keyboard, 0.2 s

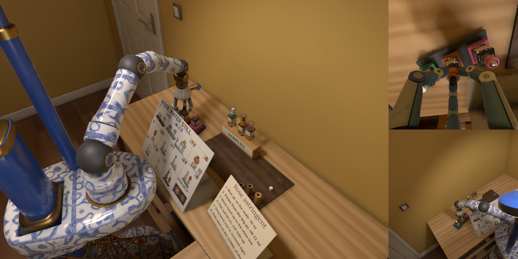R -87 877 1110, 0 100 0, -9 0 -100, 23, tips 0 -20 146, 17 10 146, -17 10 146. Base. Camera 978, -3 68 74, 100 4 0

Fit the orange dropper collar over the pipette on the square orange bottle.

> z3 thumb 0 -2 0 index 1 1 0 middle -2 1 0
